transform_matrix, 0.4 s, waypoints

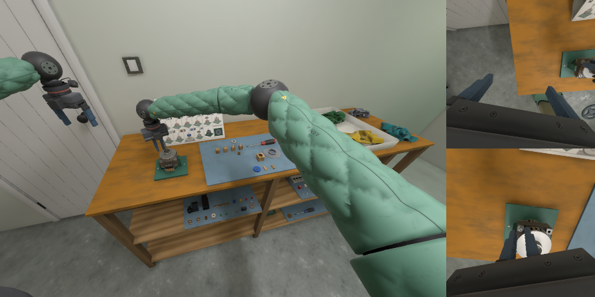R 724 382 977, 0 0 -100, 62 -78 0, 17. L 656 652 1149, 0 0 -100, 0 -100 0, 110. Camera 149 16 1460, 78 5 -63, 7 -100 1
right matrix: 0.782 0.623 -0.003 0.724 0.623 -0.782 -0.001 0.382 -0.003 -0.001 -1.000 0.977; gripper: 0.017
left matrix: 1.000 0.000 -0.002 0.656 0.000 -1.000 0.000 0.652 -0.002 0.000 -1.000 1.149; gripper: 0.110

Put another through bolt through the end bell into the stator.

right matrix: 0.782 0.623 -0.001 0.743 0.623 -0.782 -0.001 0.335 -0.001 0.000 -1.000 1.001
left matrix: 1.000 0.000 -0.002 0.657 0.000 -1.000 0.000 0.652 -0.002 0.000 -1.000 1.148
